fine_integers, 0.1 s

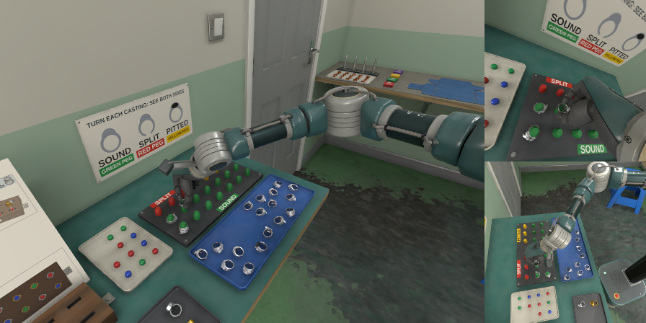R 707 -147 51, 6 14 -99, 89 -46 -1, 10, tips 15 29 125, 15 64 126, 7 44 72, -10 40 64, -21 39 58. Base. Camera 322 292 550, 35 -76 -55, -90 -43 1
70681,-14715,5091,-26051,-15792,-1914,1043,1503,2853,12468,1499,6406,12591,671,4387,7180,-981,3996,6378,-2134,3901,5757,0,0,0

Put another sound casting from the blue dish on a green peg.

70674,-14692,3920,-26055,-15784,-1910,0,1517,3224,12395,1533,6081,12522,662,4364,7246,-987,4007,6368,-2112,3899,5747,3,-11,1
